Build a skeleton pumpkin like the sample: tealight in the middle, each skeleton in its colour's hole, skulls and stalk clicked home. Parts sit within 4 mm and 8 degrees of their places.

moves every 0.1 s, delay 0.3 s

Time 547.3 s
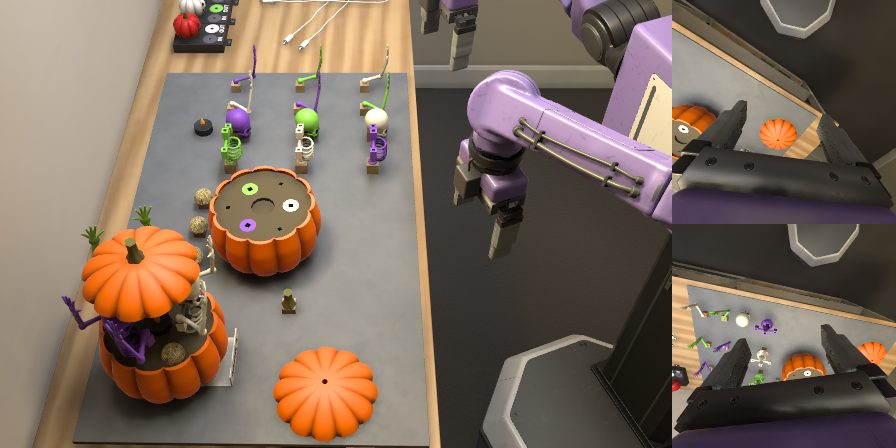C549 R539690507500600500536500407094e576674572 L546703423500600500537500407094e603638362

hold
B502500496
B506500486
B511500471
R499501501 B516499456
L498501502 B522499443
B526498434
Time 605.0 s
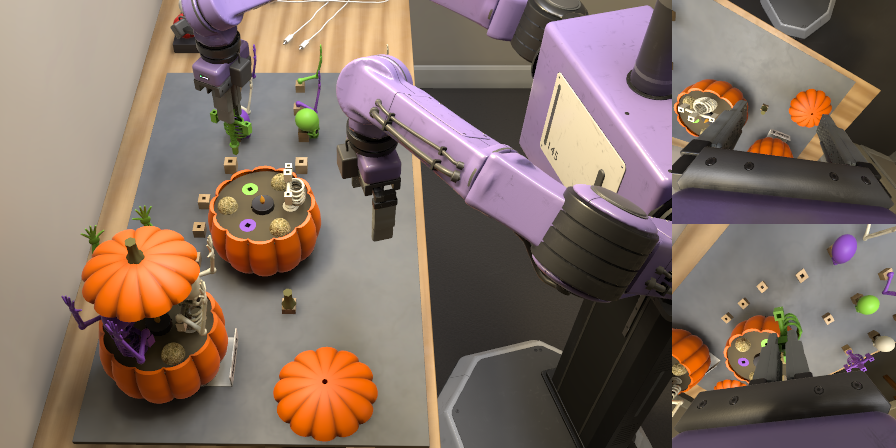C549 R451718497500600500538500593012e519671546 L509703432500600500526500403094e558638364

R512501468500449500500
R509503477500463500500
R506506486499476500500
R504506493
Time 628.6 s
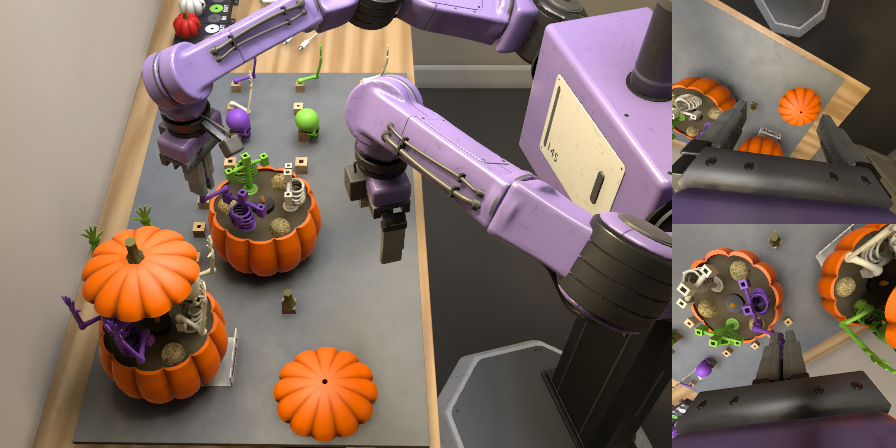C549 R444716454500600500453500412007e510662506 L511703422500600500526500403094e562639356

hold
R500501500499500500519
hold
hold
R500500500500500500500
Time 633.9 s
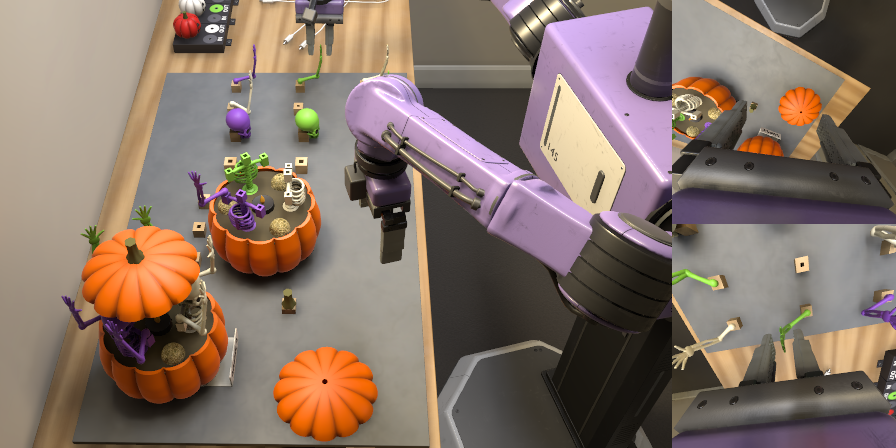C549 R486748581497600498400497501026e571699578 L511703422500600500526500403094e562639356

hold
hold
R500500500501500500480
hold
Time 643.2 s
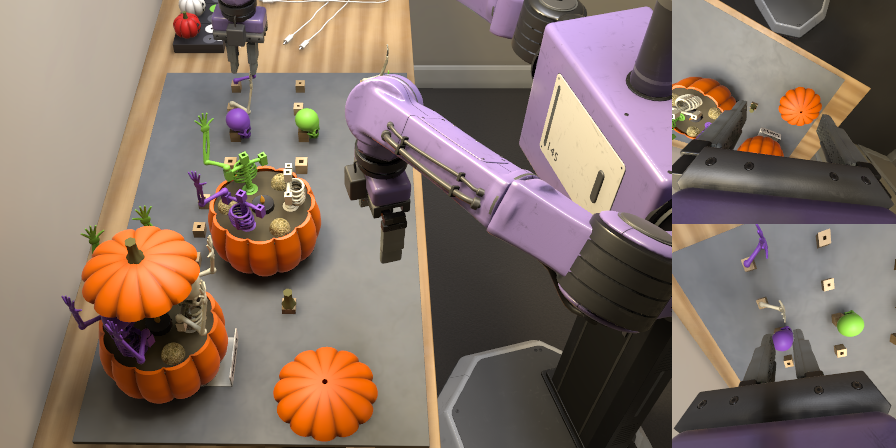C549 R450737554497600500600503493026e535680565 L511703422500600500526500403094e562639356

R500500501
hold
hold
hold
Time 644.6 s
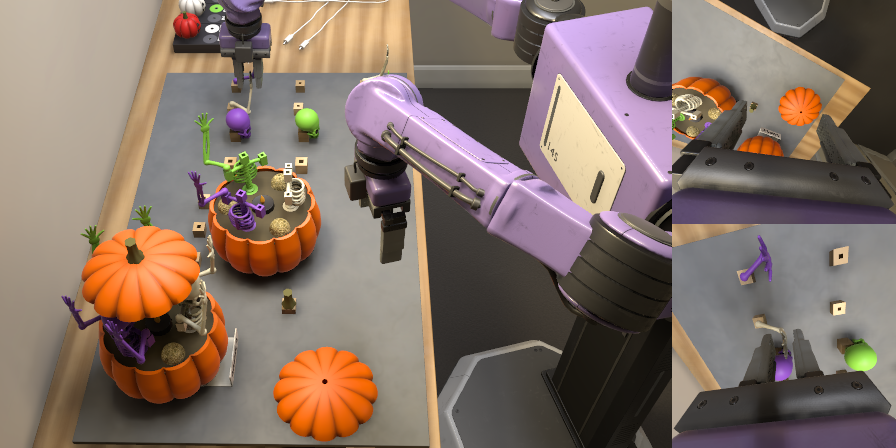C549 R450751559498600501600502499026e535683565 L511703422500600500526500403094e562639356

hold
R500500500500500501480
hold
hold
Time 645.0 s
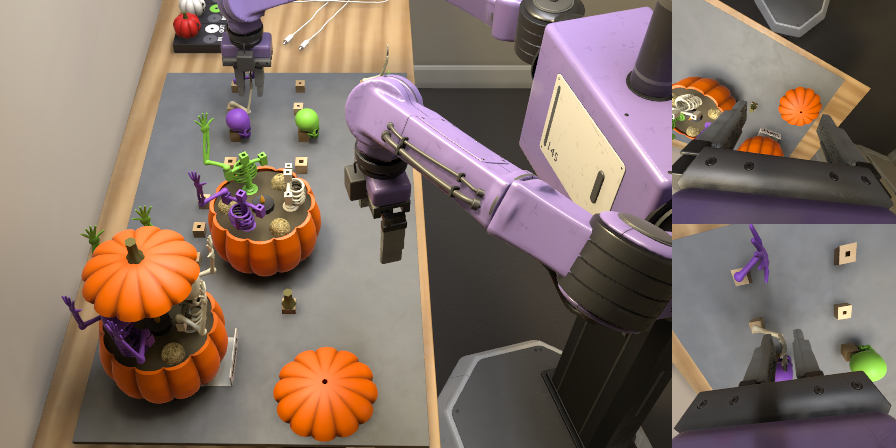C549 R450755559498600501600502499026e534684564 L511703422500600500526500403094e562639356

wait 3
R500496500
R500491500
R500479499
R500465499
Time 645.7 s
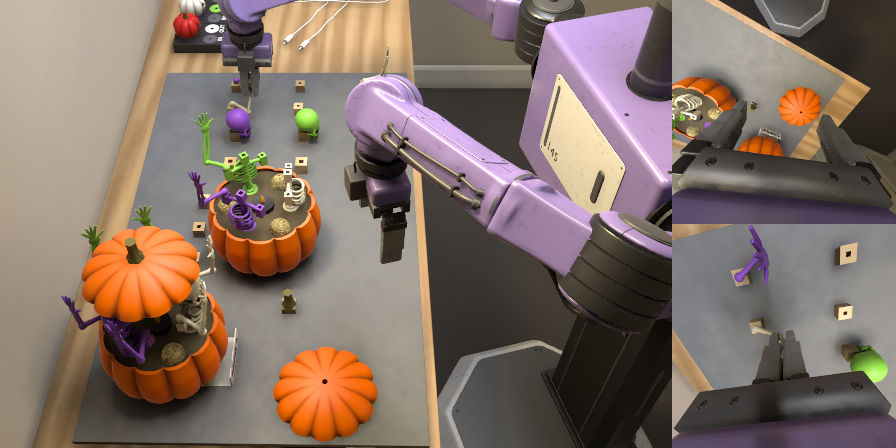C549 R450755559497600501600503499007e534684565 L511703422500600500526500403094e562639356

R501455498
R501448497
R505445489
R509444477
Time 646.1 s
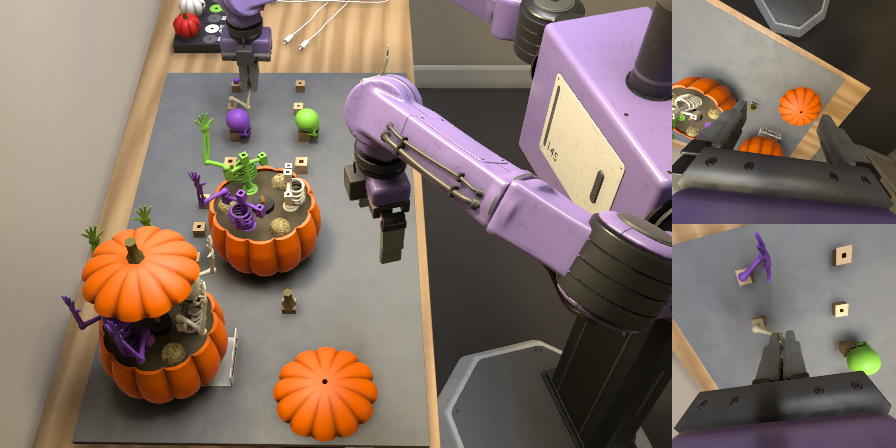C549 R450750559497600501600503499007e535683565 L511703422500600500526500403094e562639356

R515443460500499499500e505489503
R521443445e502490501
R525443433e498490498
R528445426500499499500
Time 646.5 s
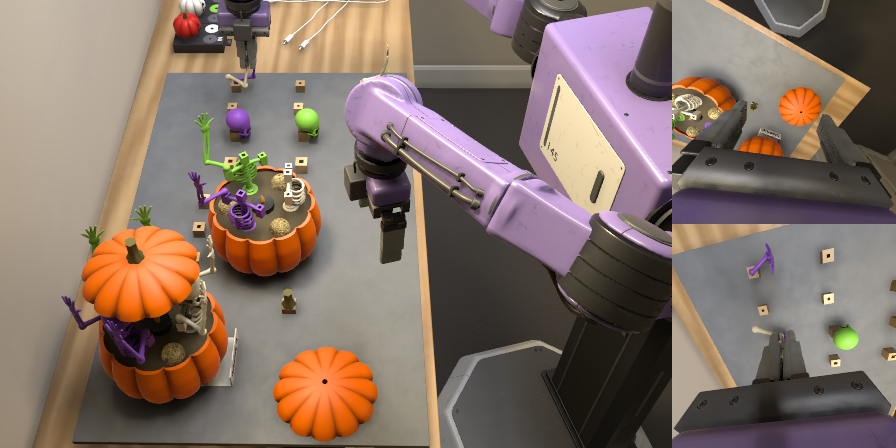C549 R451734556496600501600504499007e537678567 L511703422500600500526500403094e562639356

R529453423
R529463422499499498500
R530477422499499498500
R530488421499498498500
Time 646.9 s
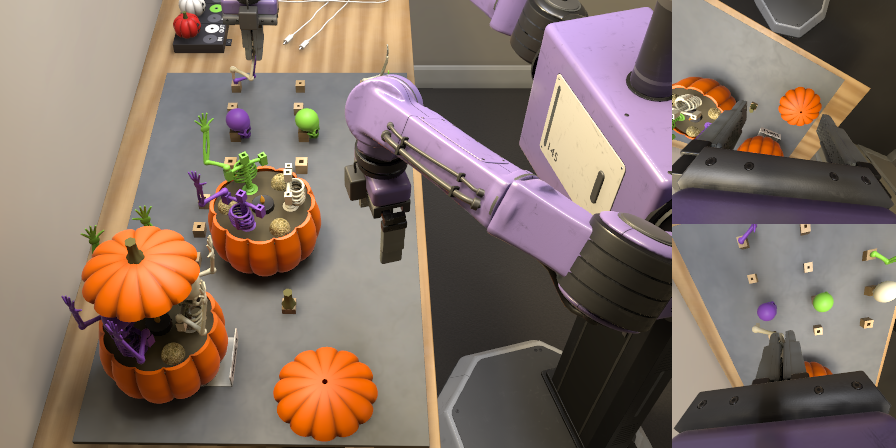C549 R458716538497600501600503500007e537675567 L511703422500600500526500403094e562639356

R530496421e481489481
R530499421e478488476
R530501421e476490473
R530501421499499499500
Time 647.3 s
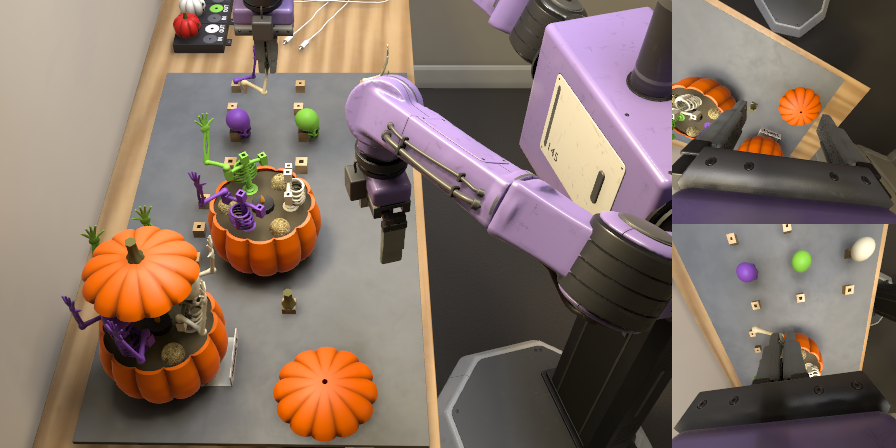C549 R467707514498600501600502501007e534670563 L511703422500600500526500403094e562639356

R530500422
R530500424499499499500
R527500431499499499500e478487461
R523501441e481490464
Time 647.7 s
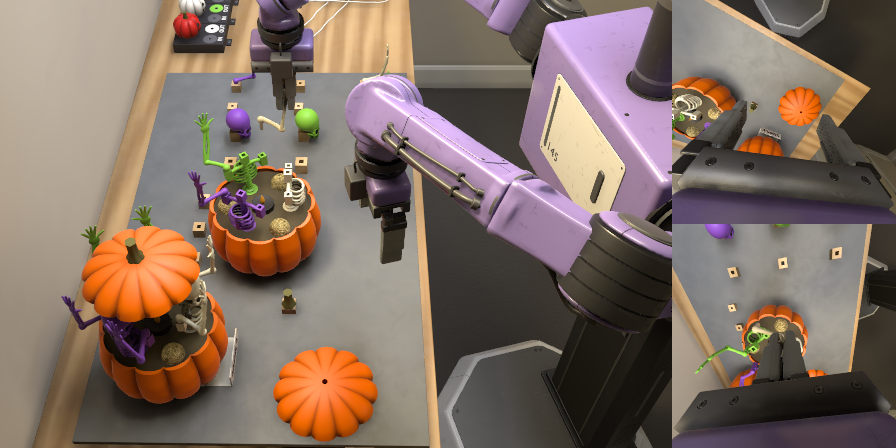C549 R476706490498600501600502502007e527667555 L511703422500600500526500403094e562639356

R516505458499499499500
R510509474
R505512487
R502512495
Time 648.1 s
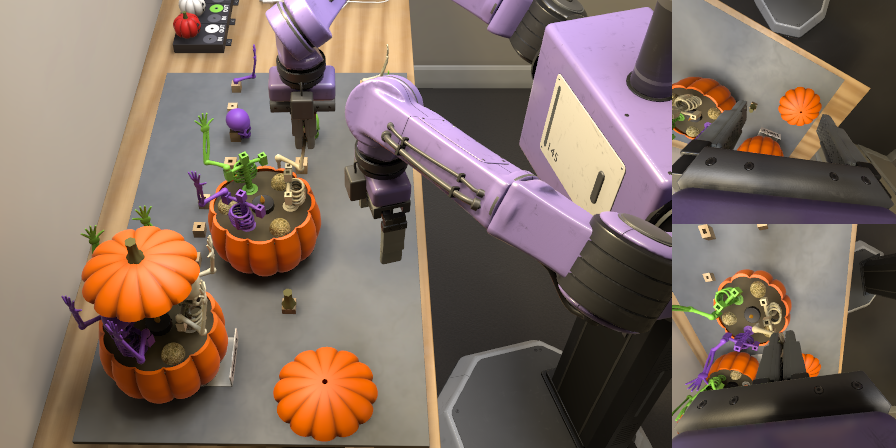C549 R485706467499600501600501503007e519662543 L511703422500600500526500403094e562639356

R501509499
hold
hold
hold
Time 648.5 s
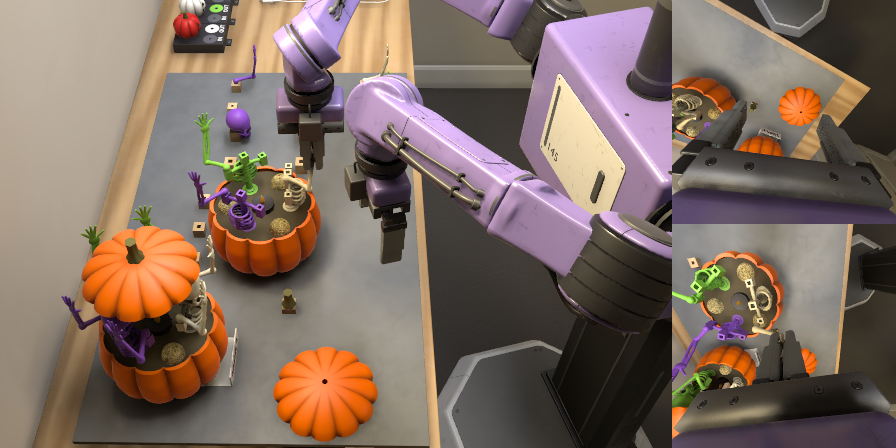C549 R487709461500600500600500503007e517662539 L511703422500600500526500403094e562639356

R500500500
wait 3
R500501500
R500503500
R500505500
R501506500
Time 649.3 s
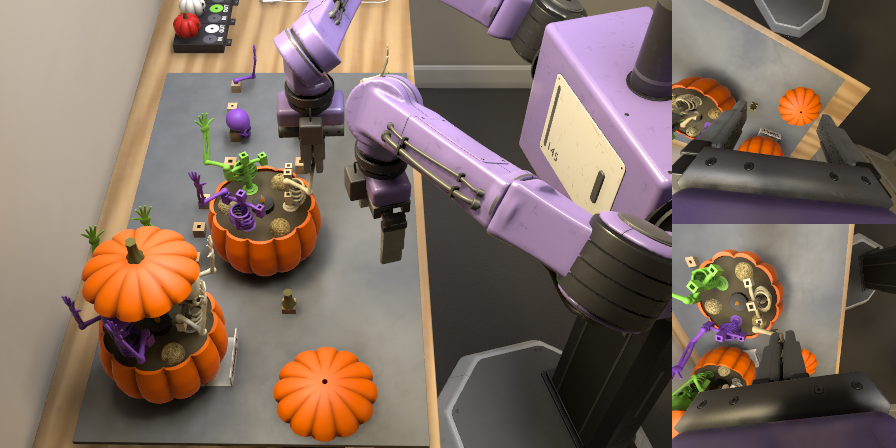C549 R487711461500600500600500504007e517663539 L511703422500600500526500403094e562639356

R501507500
R501507500
R500507500
R500506500
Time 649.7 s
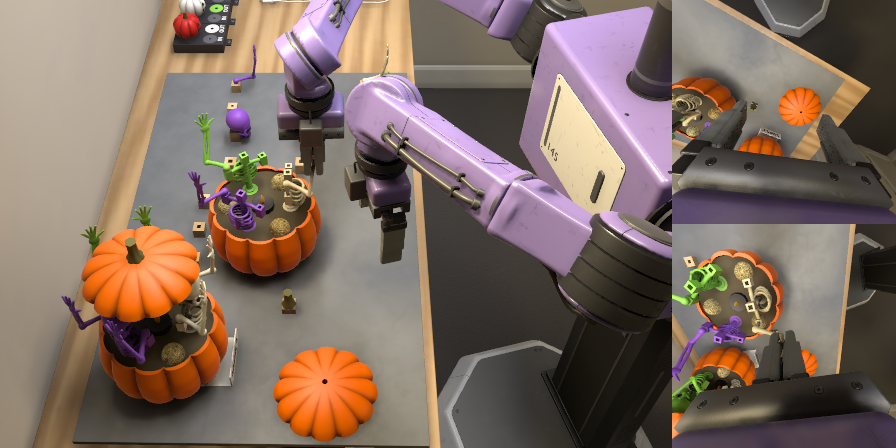C549 R487712461500600500600500504007e517663539 L511703422500600500526500403094e562639356

R500506500
R500506500
R500506500
R500507500
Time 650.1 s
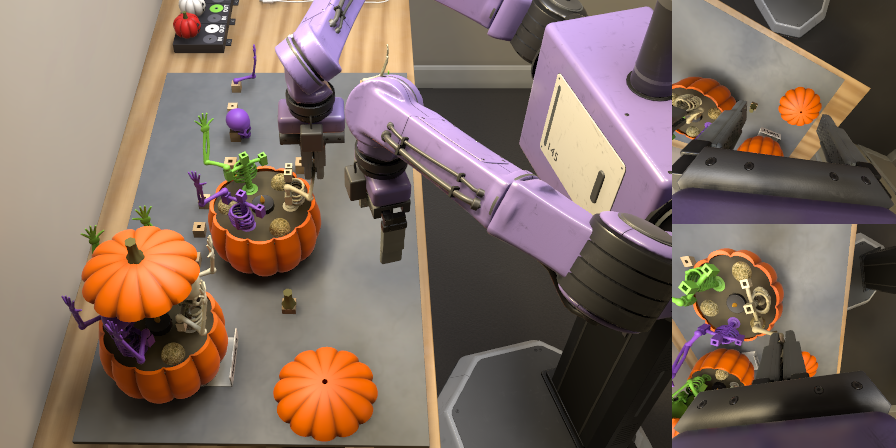C549 R487714461500600500600500504007e517664540 L511703422500600500526500403094e562639356

R500506500
R500505500
hold
hold
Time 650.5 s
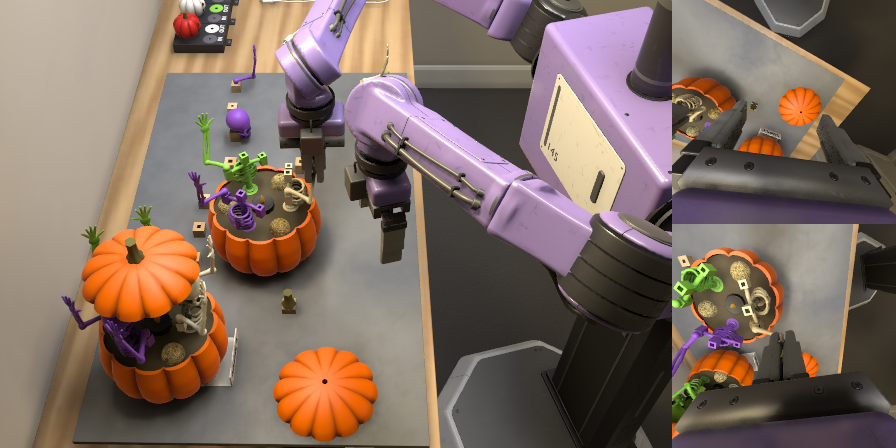C549 R487716461500600500600500503007e517665540 L511703422500600500526500403094e562639356

hold
hold
R500502501500500499519
hold
hold
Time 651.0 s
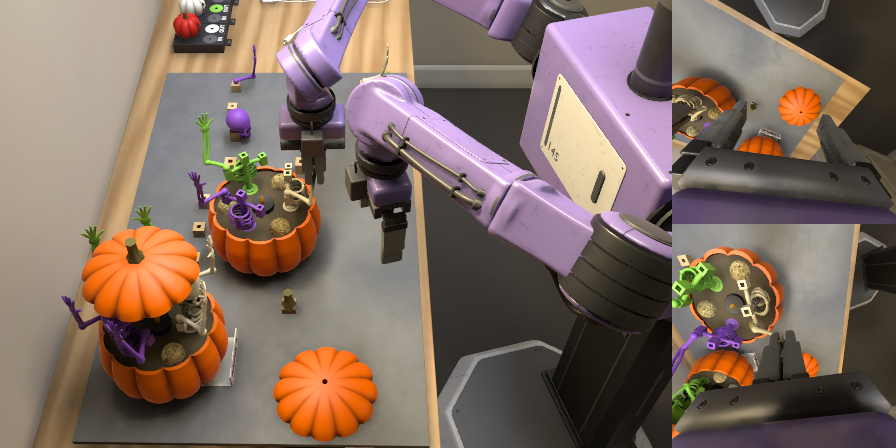C549 R487717461499600500600501504007e517665540 L511703422500600500526500403094e562639356

R500499500
R500497500
R500495500e500501500
R500488500e500498499
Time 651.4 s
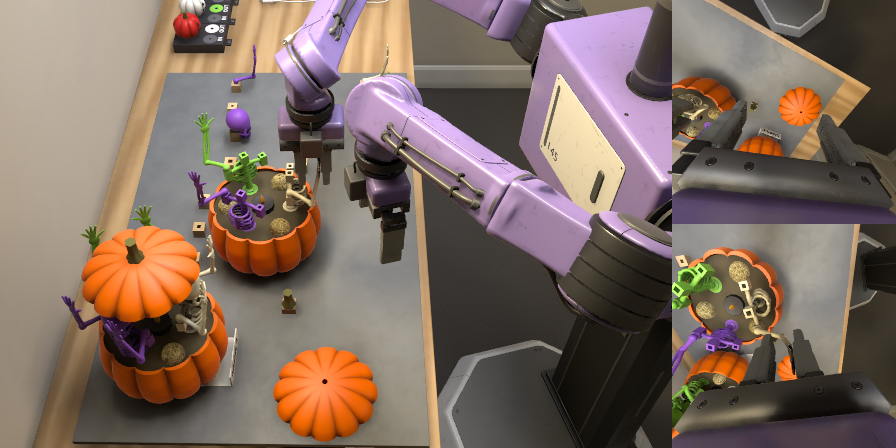C549 R487717461500600500600500504026e517665540 L511703422500600500526500403094e562639356

R500477500e501493498
R500466500
R501457500
R502458501
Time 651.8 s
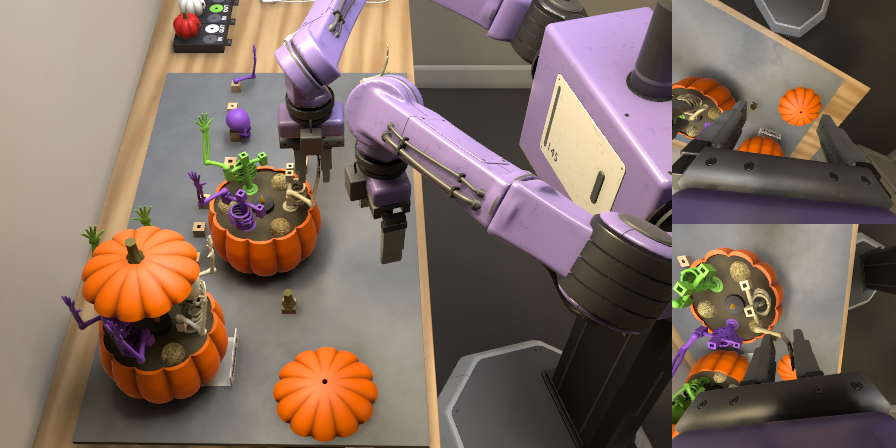C549 R487715461500600500600500504026e517665540 L511703422500600500526500403094e562639356

R502465504
R504477514
R507488527
R511495543e519507536
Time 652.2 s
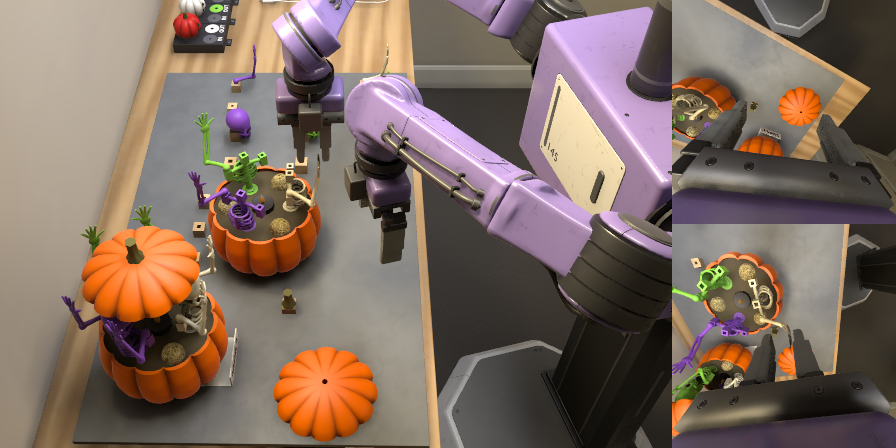C549 R487703461500600500600500504026e518660539 L511703422500600500526500403094e562639356

R516498556500501501500e527515548
R519499566
R520500571
R521500573500501500500
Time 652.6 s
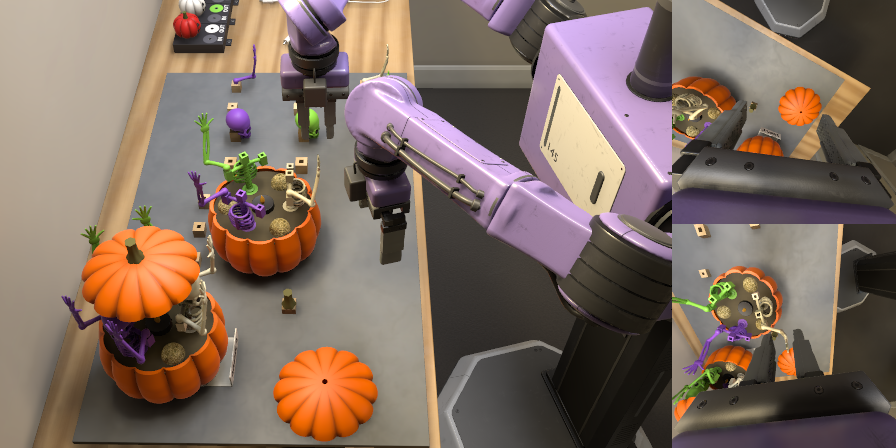C549 R490699470500600500600500504026e521658544 L511703422500600500526500403094e562639356

R521501573
R521501574
R521501574501501500500
R521504574
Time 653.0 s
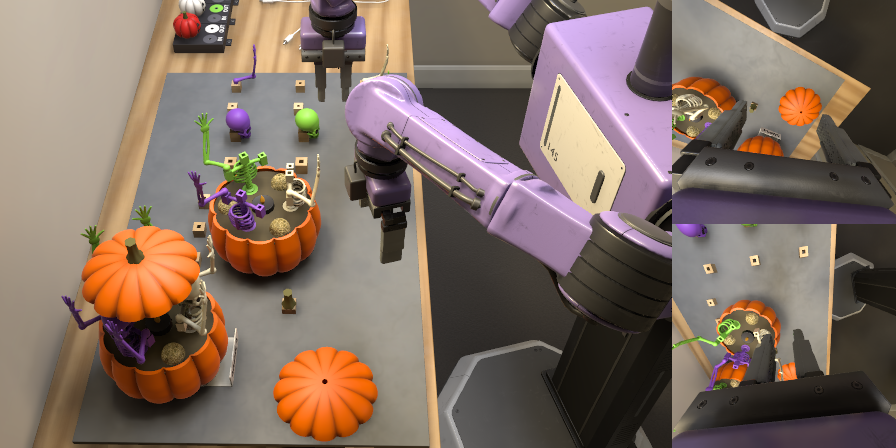C549 R496699491498600499600502502026e533664561 L511703422500600500526500403094e562639356

R522510574501501500500
R521519574
R521531574
R521541574500501500500e568545508
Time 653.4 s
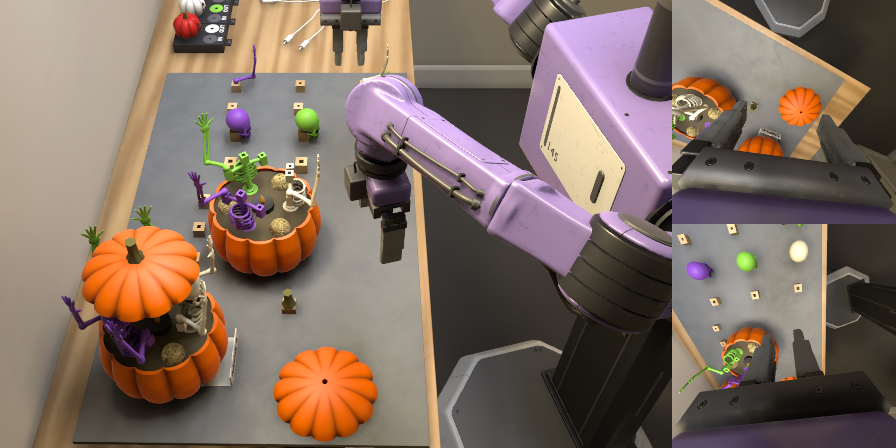C549 R502699514498600499600502502026e550674574 L511703422500600500526500403094e562639356

R521549574e571539502
R522552575e573531497
R522554575501501500500e567530491
R522554575e559530486
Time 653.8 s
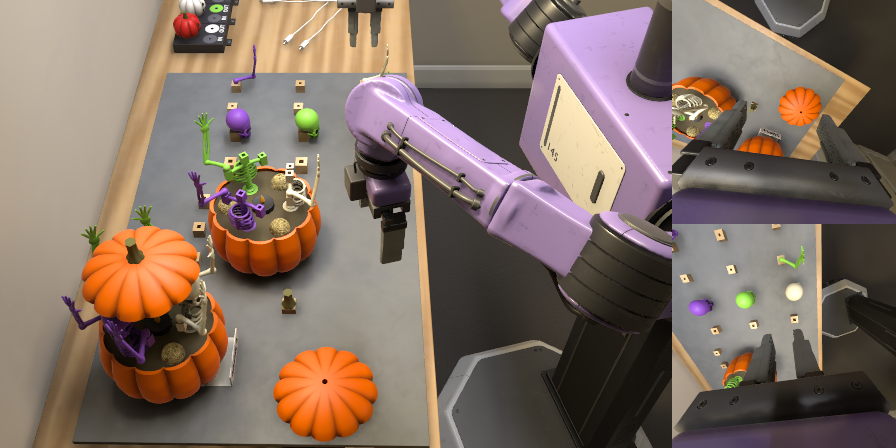C549 R507706534498600498600502501026e569689580 L511703422500600500526500403094e562639356

R522554574502501500500e550531483
R520550569e539530482
R518544560501501500500e529527483
R514534546e519517488
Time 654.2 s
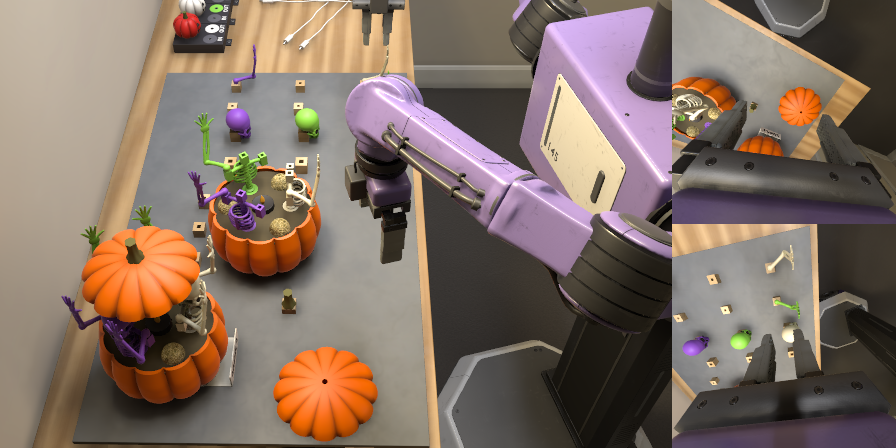C549 R515725560497600498600503500026e590699578 L511703422500600500526500403094e562639356

R510523531e513508493
R505513518e508501497
hold
hold
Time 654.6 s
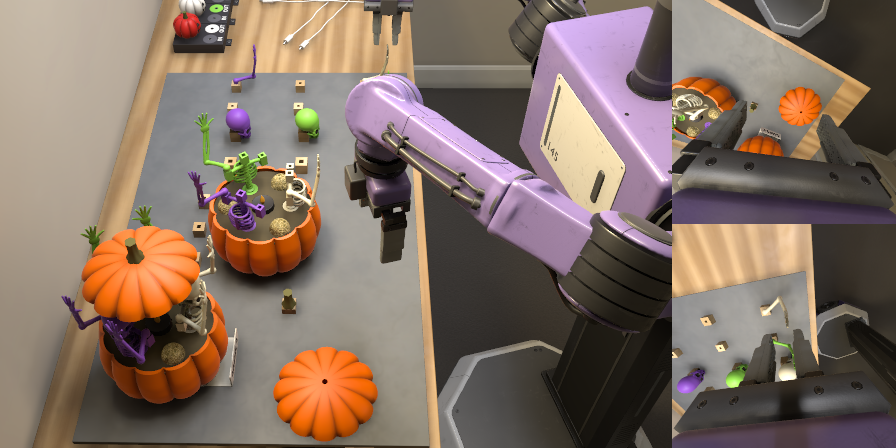C549 R520738578497600498600503499026e601708573 L511703422500600500526500403094e562639356

hold
hold
R500503500
R500507500
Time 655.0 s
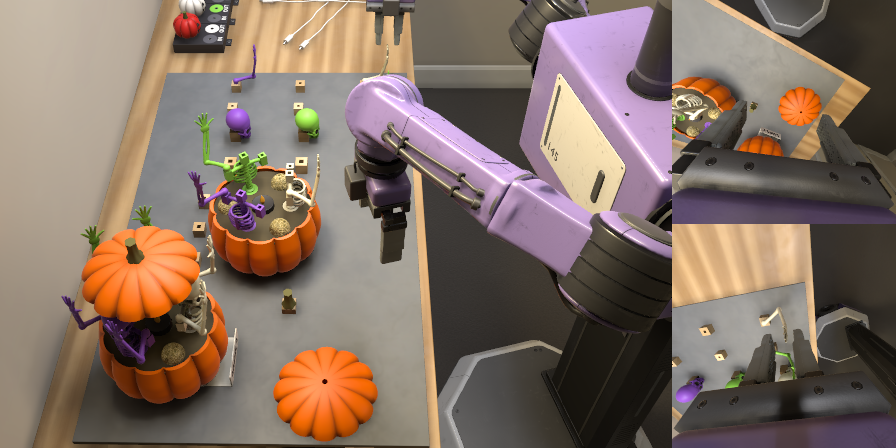C549 R521740581497600498600503499026e602708572 L511703422500600500526500403094e562639356

R500517500
R500526500
R500533500
R500535500e505511493
R500529500e506504496
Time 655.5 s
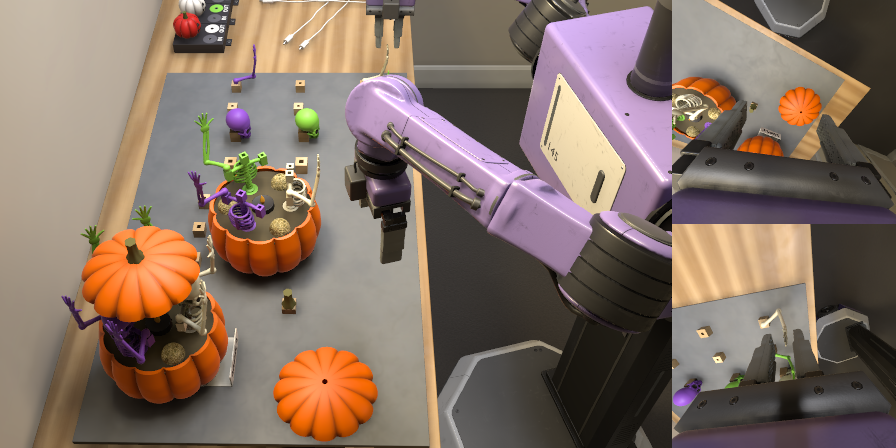C549 R521743581498600499600502499026e602709571 L511703422500600500526500403094e562639356

R500520500e506499499
R501511500e504497500
hold
hold
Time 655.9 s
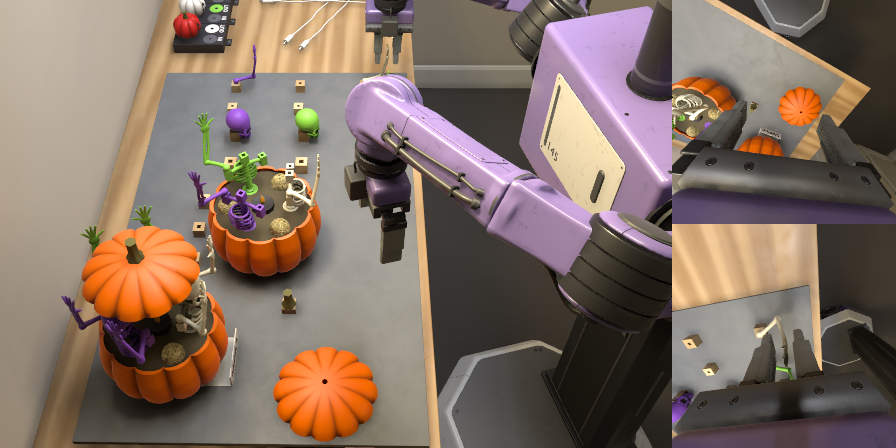C549 R521753581498600498600502499026e604713569 L511703422500600500526500403094e562639356

R500500500500500500480
hold
hold
hold
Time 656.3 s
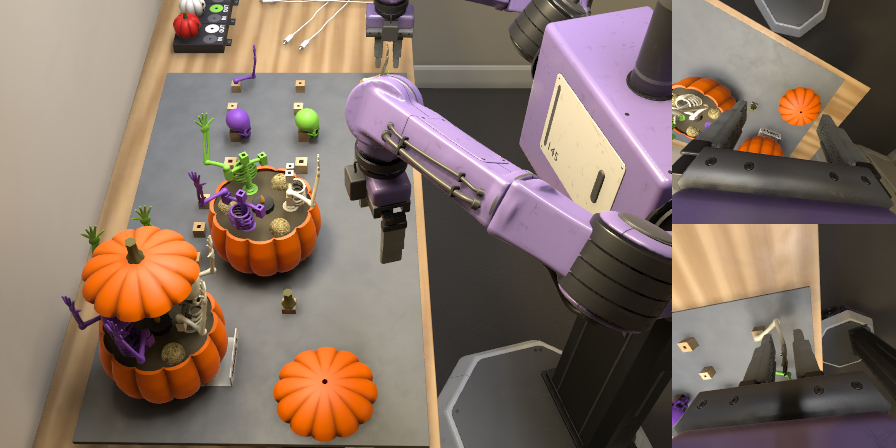C549 R521755581497600499600503499026e604712569 L511703422500600500526500403094e562639356

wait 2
R500497499
R500492499
R500479499
R500466500
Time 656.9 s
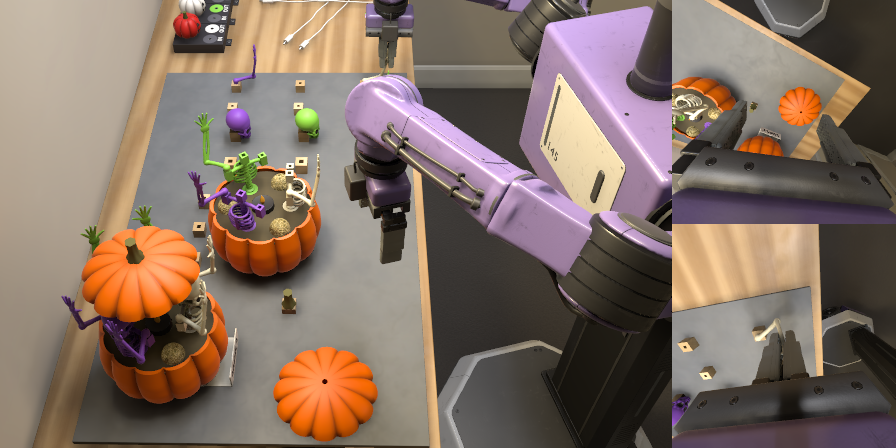C549 R521755581497600499600503499007e604712569 L511703422500600500526500403094e562639356

R500454499e498478511
R499447496
R496444487
R491443476
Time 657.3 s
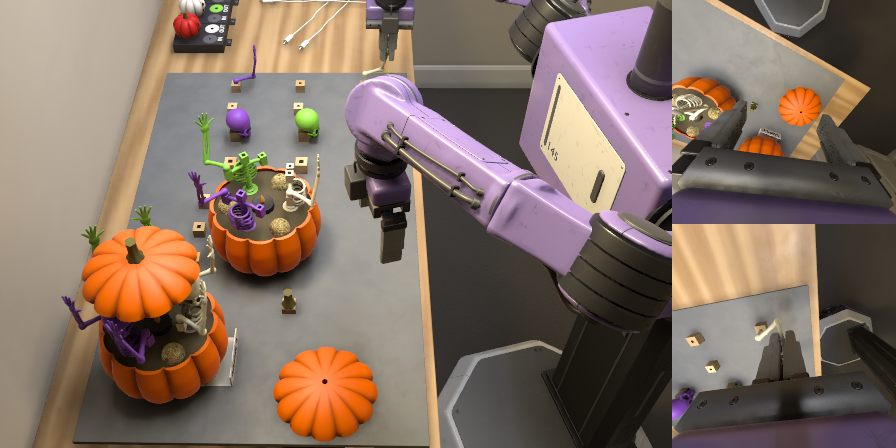C549 R521748581497600499600503499007e604709571 L511703422500600500526500403094e562639356

R486443458501499500500
R481443443
R477447431
R475453424500499500500
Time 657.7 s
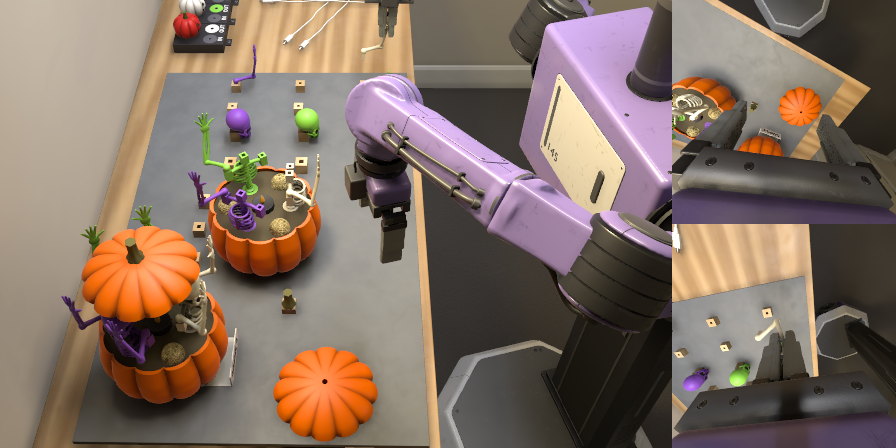C549 R519731577497600499600503499007e602700575 L511703422500600500526500403094e562639356

R474465421
R474478420500499500500
R474489420500499500500
R474496420500499500500
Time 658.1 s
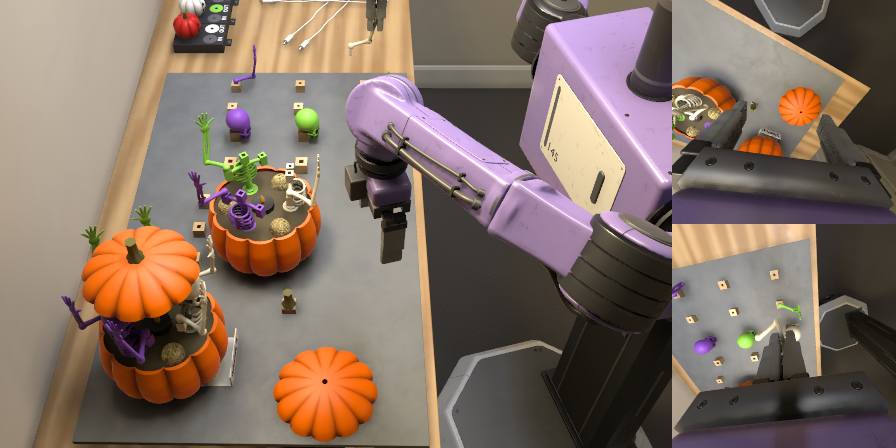C549 R512715556497600500600503500007e592687580 L511703422500600500526500403094e562639356

R474499420
R474500420500499500500
R474500420
R474500420500499500500
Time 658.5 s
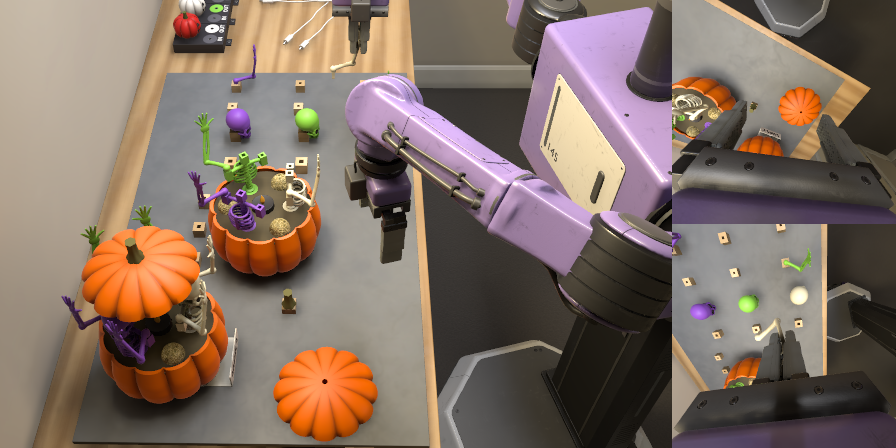C549 R504711532497600501600503501007e572681580 L511703422500600500526500403094e562639356

R474500421
R474500422500499501500
R477500429
R480500439500499501500
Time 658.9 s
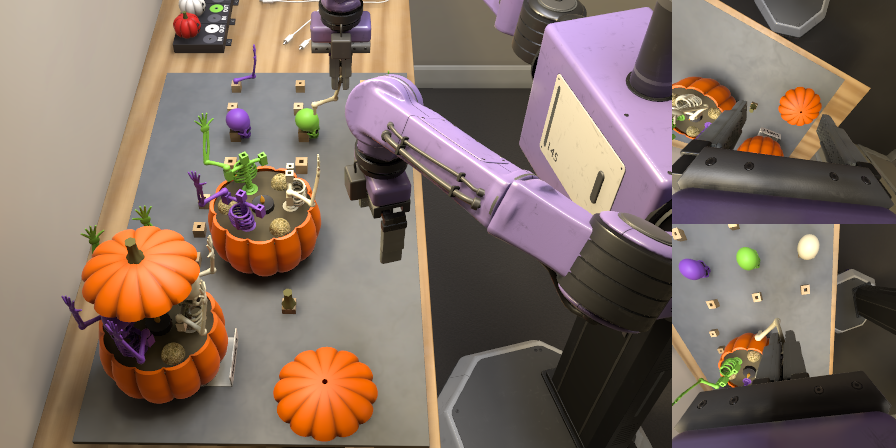C549 R496711507498600501600502502007e548678573 L511703422500600500526500403094e562639356

R486500457
R490500473
hold
hold
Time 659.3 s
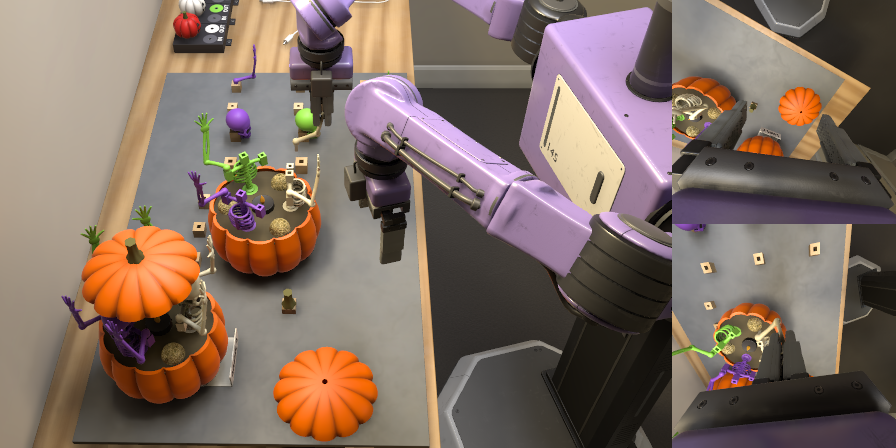C549 R489711486498600502600502504007e529676559 L511703422500600500526500403094e562639356

R499500499
hold
hold
hold
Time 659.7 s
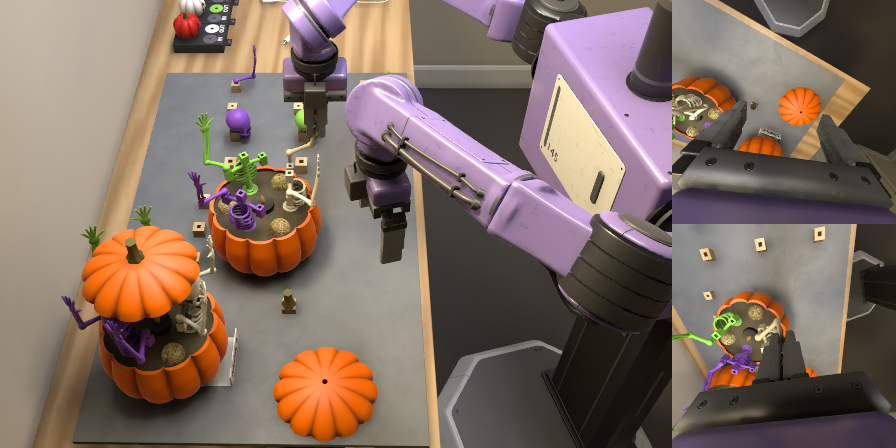C549 R488711481497600502600502504007e524675554 L511703422500600500526500403094e562639356

R500500499
R500502499
R500504499
R500506499
R500506500
R500506500
R500506500
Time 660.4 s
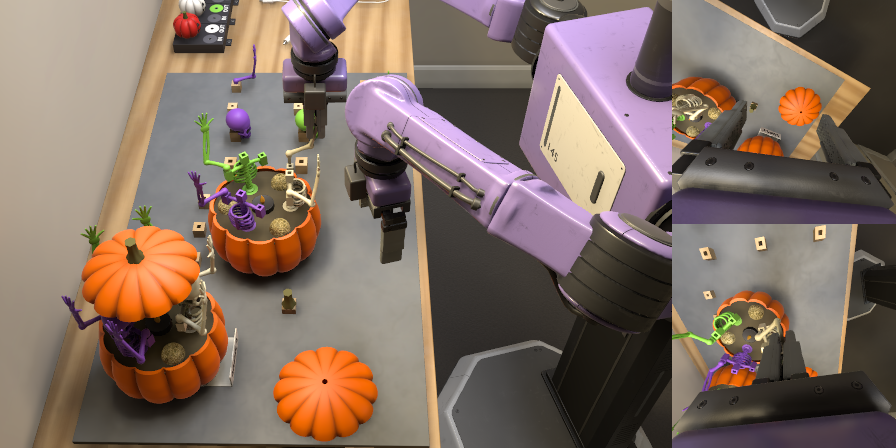C549 R487711481497600502600503504007e524675554 L511703422500600500526500403094e562639356

R500507500
R500507500
R500507500
R500506500
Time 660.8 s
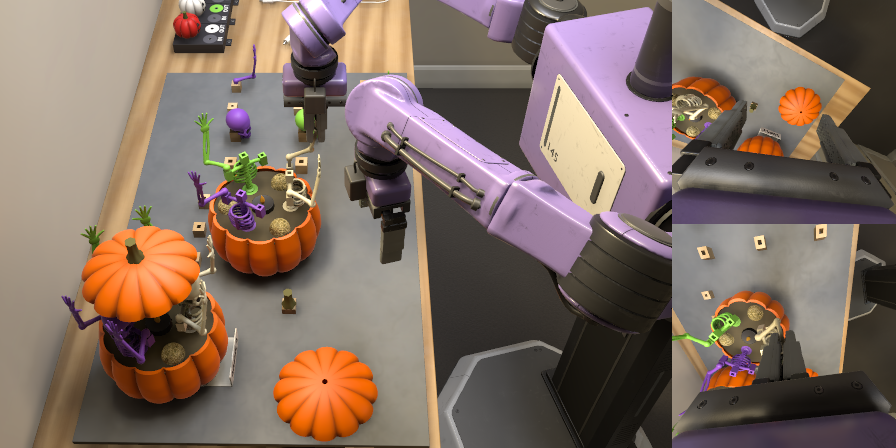C549 R487713481497600502600503504007e524676554 L511703422500600500526500403094e562639356

R500506500
R500506500
R500506500
hold
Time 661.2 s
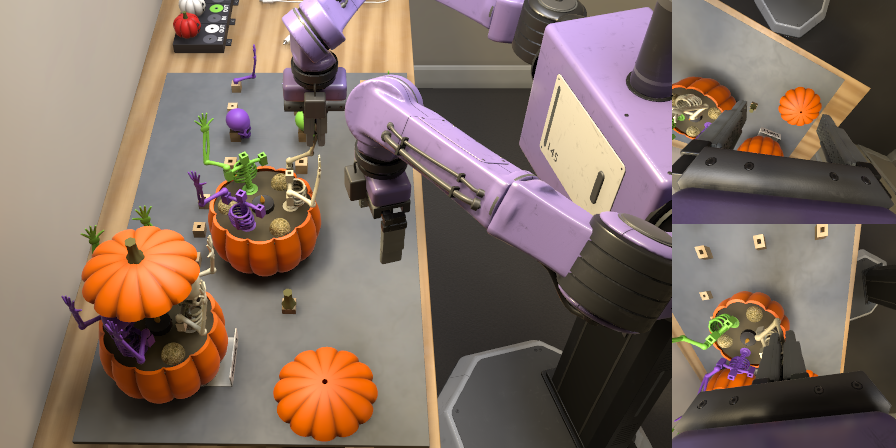C549 R487715480497600502600503504007e524677554 L511703422500600500526500403094e562639356

R501502500
R500500500
hold
hold
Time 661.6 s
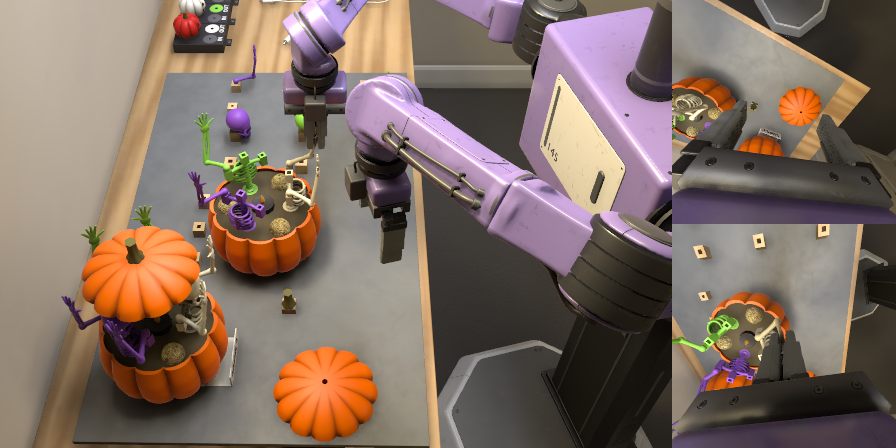C549 R487717481497600502600503504007e524677554 L511703422500600500526500403094e562639356

hold
hold
hold
R501500499500500500519
